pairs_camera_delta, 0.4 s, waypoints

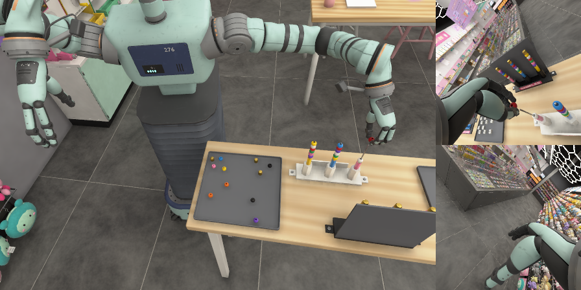R -291 -44 505, 9 62 78, -3 79 -62, 81, tips 13 -10 103, 18 89 104, 3 90 105. L 407 -20 719, 9 62 78, -35 -71 61, 8, tips 13 -29 105, 20 -51 106, 5 -50 105. Base. Camera 1592, -9 -62 -78

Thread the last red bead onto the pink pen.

R: position x=+0 y=+0 z=+0 rotation rx=+0.0 ry=-0.2 rz=+0.1 | L: position x=+2 y=+13 z=+17 rotation rx=+0.1 ry=+0.1 rz=+0.1 grip=-3 thumb thumb_x=+0 thumb_y=-2 thumb_z=-1 index index_x=+0 index_y=+1 index_z=+0 middle middle_x=+0 middle_y=+1 middle_z=+0 | base forward=+0 left=+0 turn_left=+0.0
